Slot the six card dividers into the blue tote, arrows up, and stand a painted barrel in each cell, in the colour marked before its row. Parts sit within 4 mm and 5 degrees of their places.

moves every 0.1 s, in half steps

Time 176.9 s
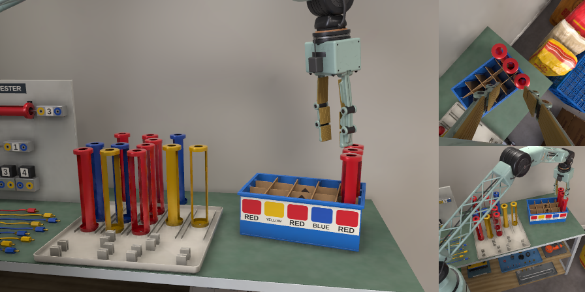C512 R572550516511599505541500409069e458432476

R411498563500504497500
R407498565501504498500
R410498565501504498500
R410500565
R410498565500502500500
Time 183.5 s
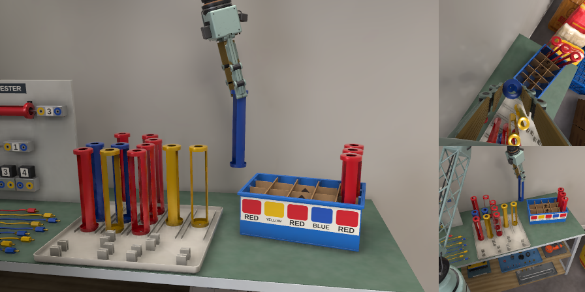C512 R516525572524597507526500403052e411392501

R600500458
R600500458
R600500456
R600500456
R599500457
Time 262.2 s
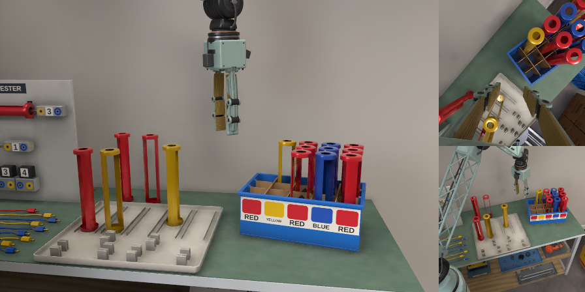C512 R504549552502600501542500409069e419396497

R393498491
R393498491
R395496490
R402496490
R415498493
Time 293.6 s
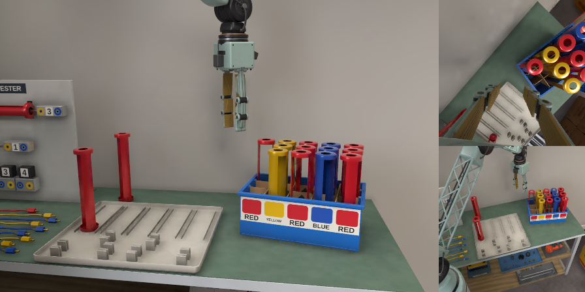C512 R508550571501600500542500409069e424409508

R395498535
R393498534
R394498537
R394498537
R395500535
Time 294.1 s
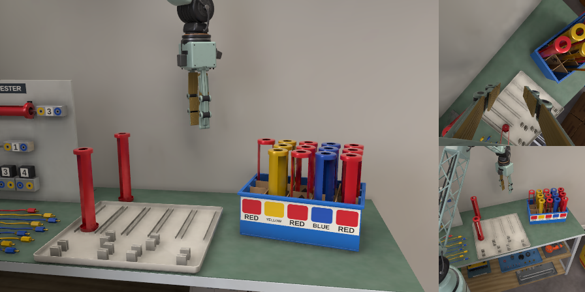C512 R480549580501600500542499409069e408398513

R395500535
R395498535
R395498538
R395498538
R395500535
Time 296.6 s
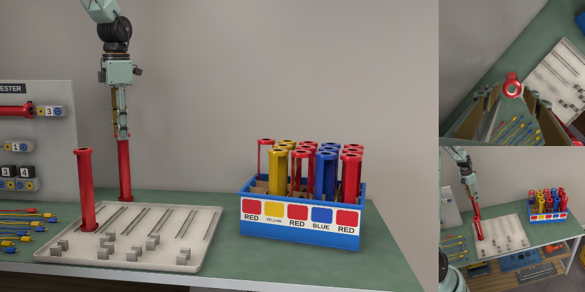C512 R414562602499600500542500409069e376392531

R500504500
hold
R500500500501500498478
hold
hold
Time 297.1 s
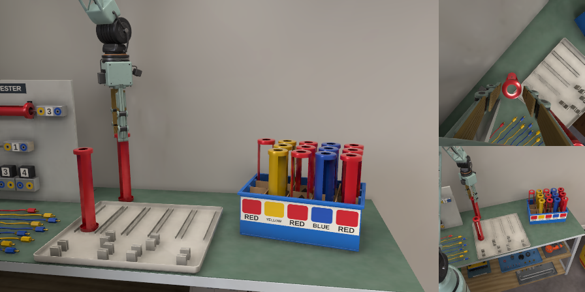C512 R414563602500600500542500409059e375392531

hold
hold
hold
R500498500500500500494
R500486500
R500470500
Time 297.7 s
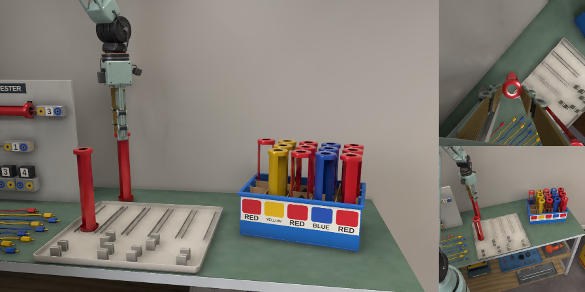C512 R414562602500600500542500409052e375392531

R500440500
R500416500
R502398497
R508394496
R519396492
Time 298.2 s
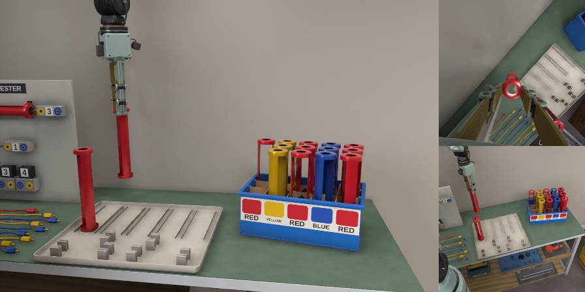C512 R415538602501600501542500409052e370382521

R530404488
R544426479
R556450473
R571476466
R583492461
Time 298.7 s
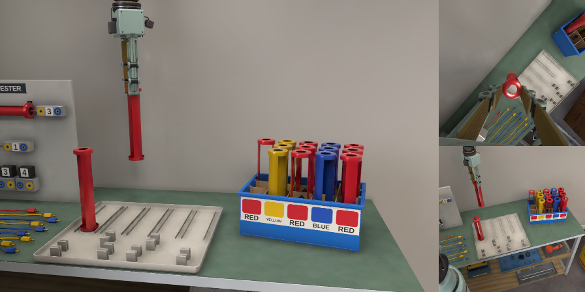C512 R429524595500600501542501409052e373377511

R593502455
R599500453
R599498453
R598500452
R598500452
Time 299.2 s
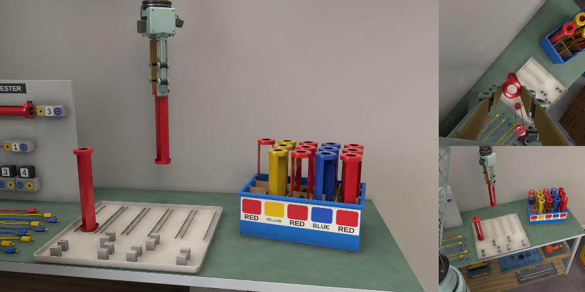C512 R454524583499600501542501409052e386380506

R599500453
R599500453
R598500452
R598500452
R599500453
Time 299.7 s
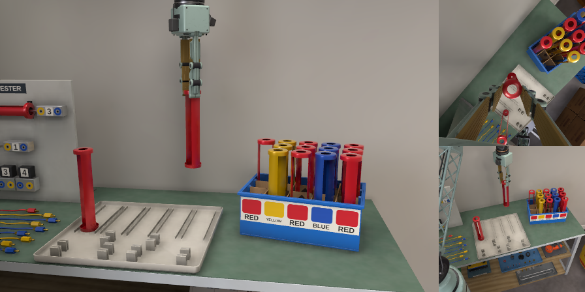C512 R480524570499600501542501409052e400385501

R598500454
R598502454
R599500453
R598500452
R598500452500500497500
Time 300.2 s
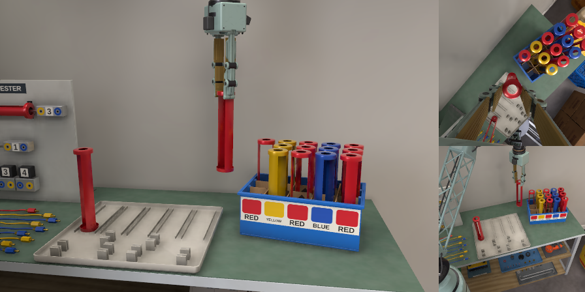C512 R503524559499600500542501409052e415393496

R597502453
R591500457
R582502462
R565506472
R547512478
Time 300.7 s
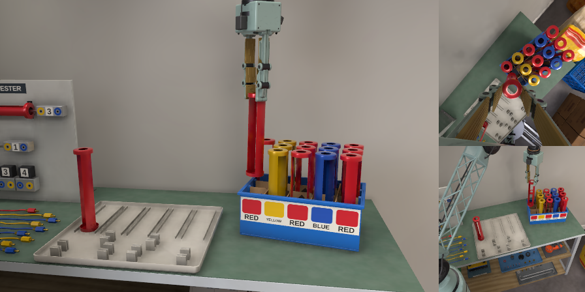C512 R525524548498600500542501409052e429403492

R524514488
R508514496
R500512500
hold
R500500500
hold
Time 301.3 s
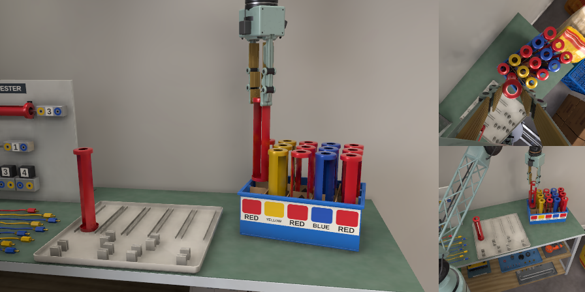C512 R528528547500600500542500409052e431405492

hold
R502504501
R502508501
R502516501
R500522500
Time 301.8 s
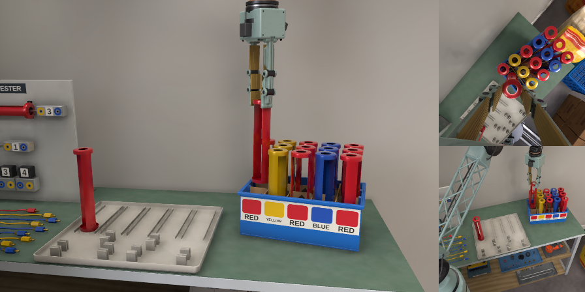C512 R529529547500600500542500409052e432406493

R500536500
R500548500
R500566500
R500580500
R500586500
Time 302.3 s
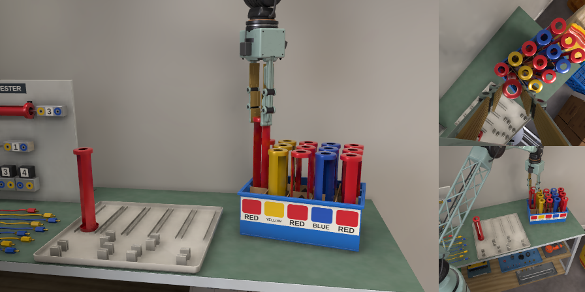C512 R529544547500600500542500409052e435411495

R500580500
R500566500
R500550500
R498532499
R500522500500500500516
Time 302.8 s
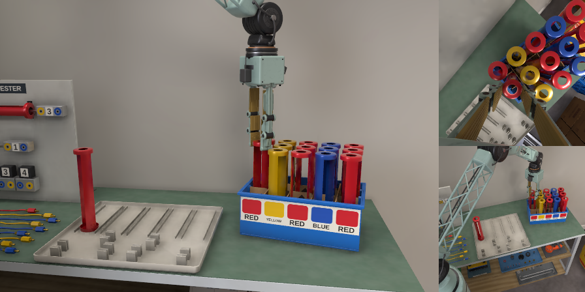C512 R529559547500600500542500409052e439417497

R500510500
hold
hold
hold
hold
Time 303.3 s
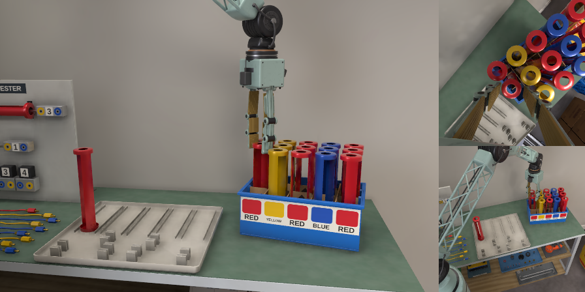C512 R529561547500600500542500409069e440418497

hold
hold
hold
hold
hold
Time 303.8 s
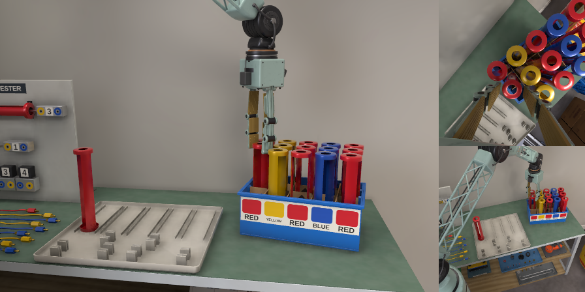C512 R529561547500600500542500409069e440418497

hold
hold
hold
R500486500
R500470500
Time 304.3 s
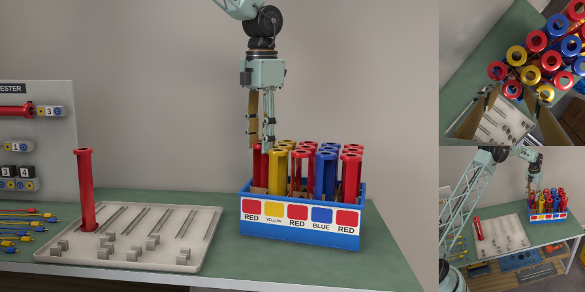C512 R529561547500600500542500409069e439418497

R496450499
R487446500
R468456498500500500500
R447474497
R419490493
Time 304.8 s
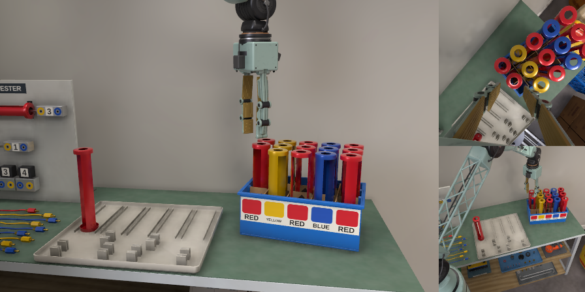C512 R523550547500600500542500409069e433408495

R399496493
R389496493
R388496492
R386498493
R386498493
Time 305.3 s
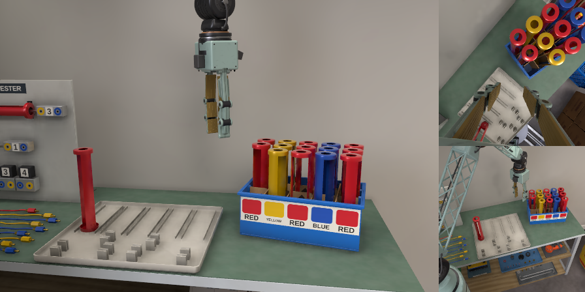C512 R495549545502600501542500409069e416392493

R386498493
R388498492
R388498492
R388498492
R386498493
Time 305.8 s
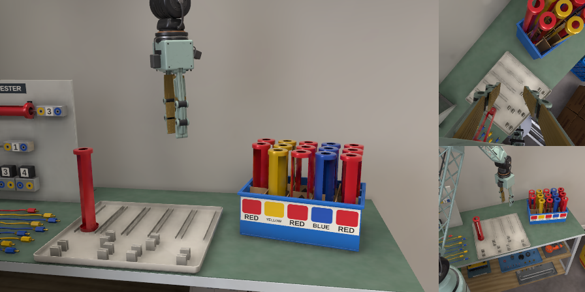C512 R468549543502600501542500409069e399379492

R386498493
R388498492
R388498492
R388498492
R386498493
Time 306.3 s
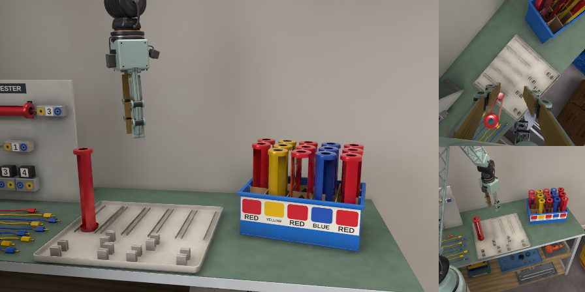C512 R436548541502600501542500409069e383370490

R388500495
R389498493
R395500492
R404500494
R422504496
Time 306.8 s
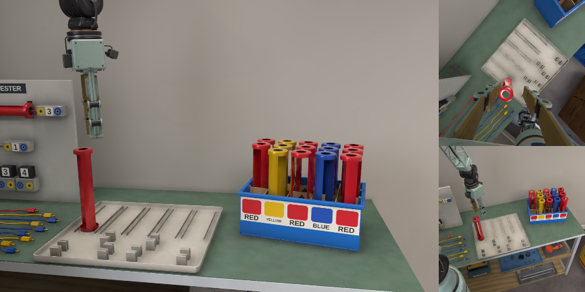C512 R408548539502600500542499409069e367364489

R446510499
R470518500
R487520500
R497514500
hold
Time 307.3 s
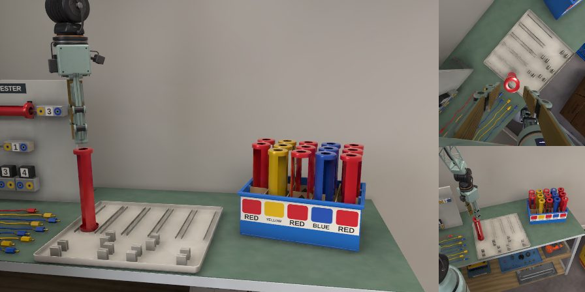C512 R400552538501600500542500409069e366364491

hold
hold
hold
R502512501
R502526501
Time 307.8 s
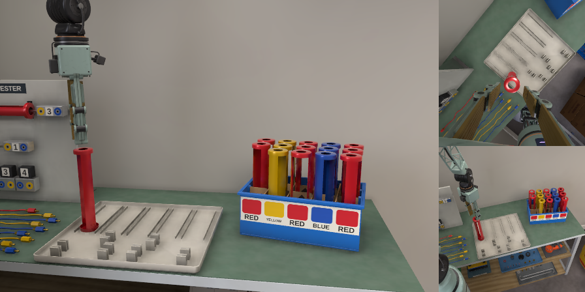C512 R400552538500600500542500409069e366365492

R503540502
R502546501
R500538500
R498526499
R498510499
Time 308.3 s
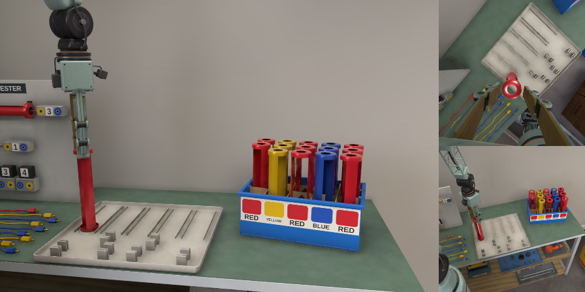C512 R401562538500600500542500409069e372370499

hold
hold
R500500500500500500478
hold
hold
hold
